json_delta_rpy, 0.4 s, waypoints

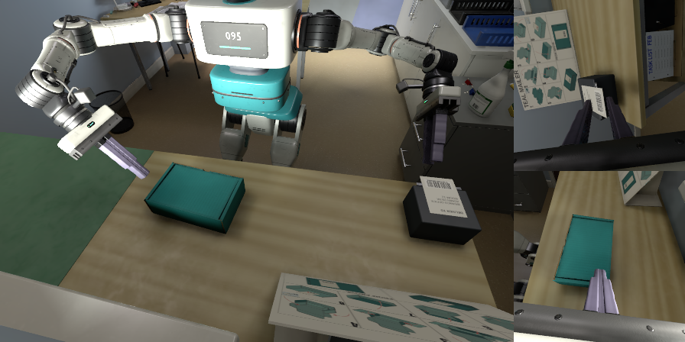R 560 -110 881, 1 58 -82, 100 -2 0, 0. L 299 580 850, 82 8 -57, -57 -5 -82, 30. Base. Camera 859 323 1335, -62 -25 -74, -31 95 -6

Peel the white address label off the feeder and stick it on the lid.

{"right": {"position": {"x": 0.1, "y": 0.0, "z": -0.1}}, "left": {"position": {"x": 35.1, "y": 18.8, "z": -25.8}, "rotation": {"roll": 0.0, "pitch": 0.0, "yaw": 0.5}}}
